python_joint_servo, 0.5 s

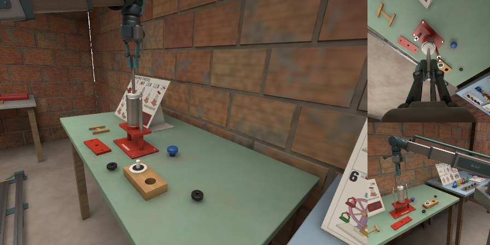R joints 16 106 138 138 0 -105 -8, 733 -192 341, 0 0 -100, -13 -99 0, 11. Torso joints 639. Base. Camera 1 -374 353, 95 -3 -30, -2 -100 5
arm.servo_j([0.275, 1.846, 0.138, 0.138, 0.002, -1.841, -0.145])
arm.gripper.move(0.011)
torso.move(0.639)
base.move(0.000, 0.000, 0.000)

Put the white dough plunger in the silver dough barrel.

arm.servo_j([0.275, 1.752, 0.130, 0.130, 0.002, -1.748, -0.146])
arm.gripper.move(0.000)
